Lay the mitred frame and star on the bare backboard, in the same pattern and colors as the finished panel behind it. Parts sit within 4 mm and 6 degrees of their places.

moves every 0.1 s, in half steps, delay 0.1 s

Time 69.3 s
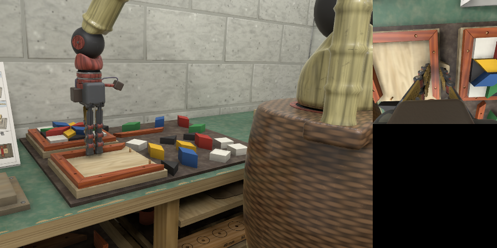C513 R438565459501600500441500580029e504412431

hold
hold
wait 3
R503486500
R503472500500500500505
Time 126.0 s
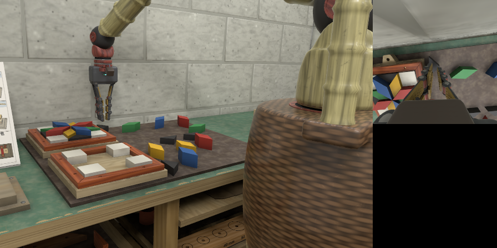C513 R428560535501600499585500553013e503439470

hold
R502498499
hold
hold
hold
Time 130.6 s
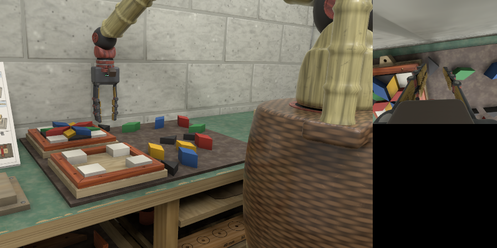C513 R430561536501600499585500553047e504440471

hold
hold
R500500500501500502493
R500508500
R499516498
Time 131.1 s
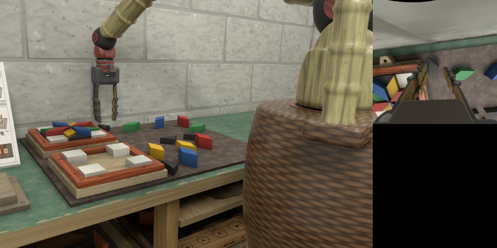C513 R430561537501600499585500553047e504440471

R500520500
R502520499
R503516500
R503508500
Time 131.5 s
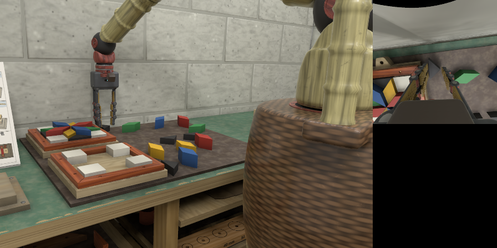C513 R429566536501600499585500553040e503444471

R503502500
hold
hold
R498488501501500502485
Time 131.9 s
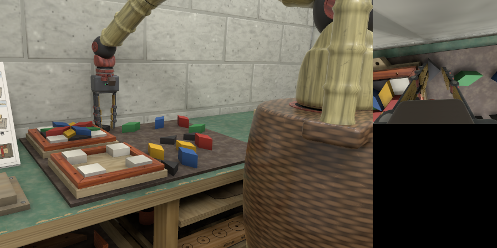C513 R429569536501600499585500553040e503445472

hold
hold
hold
hold
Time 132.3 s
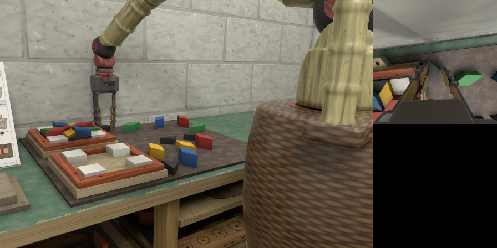C513 R429568536501600499585500553037e503445471

hold
hold
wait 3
R498484504
R498482504
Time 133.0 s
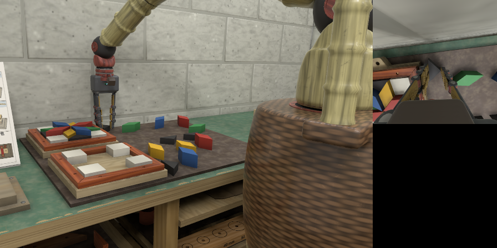C513 R429568536501600499585500553034e503445471

R498482504
hold
hold
R500474503
R500458503
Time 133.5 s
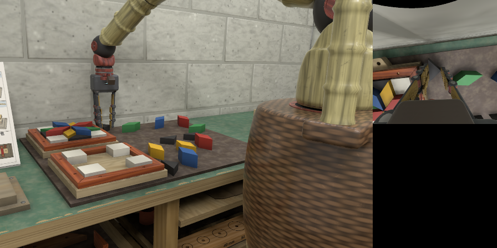C513 R429568536501600498585500553034e503445472

R500436503
R500418500501498502500
R502410489501492502500
R507416471501484502500
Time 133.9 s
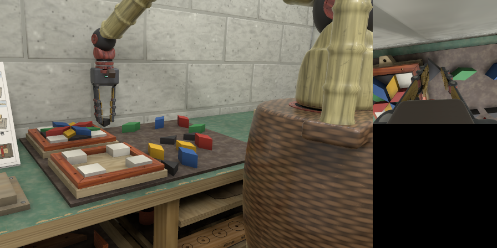C513 R429560536501600498585500553034e504439470

R515438445501474502500
R524464420500464500500
R535492400499458498500
R533500394499454498500
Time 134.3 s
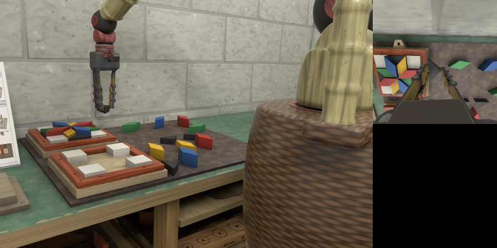C513 R432548525500600500574500567034e508423463

R536500394499454498500
R536500392499454498500
R538500390499454498500
R536500392499452498500
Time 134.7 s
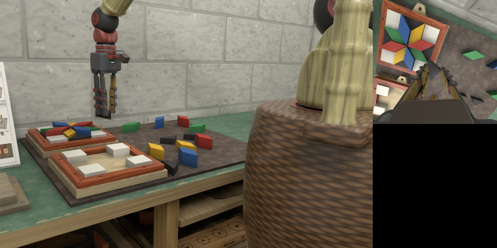C513 R439548503501600500548499588034e512411451

R536500392499452498500
R536500392499454498500
R536498392499454498500
R538500390497454500500
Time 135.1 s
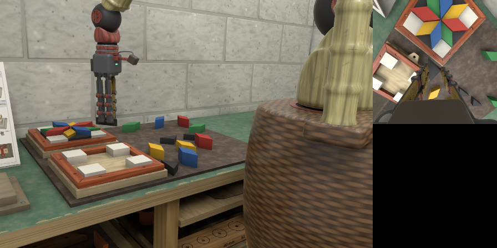C513 R446548480502600501516499599034e515402439

R538500390497454500500
R536500392497454500500
R536498392499454498500
R536498392500454500500
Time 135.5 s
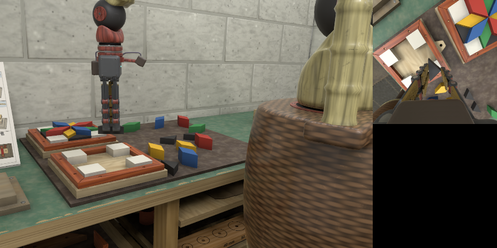C513 R453548458501600501483499598034e519396428

R537500393500454500500
R534500398497456500500
R529506416496464498500
R522512438497474500500
